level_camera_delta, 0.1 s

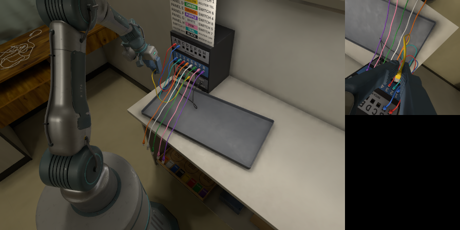R -142 693 862, 31 94 12, -84 21 49, 10. Base. Camera 1681, -7 77 64, 100 9 0

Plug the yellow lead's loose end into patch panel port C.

R532498544511512503490 B500500500
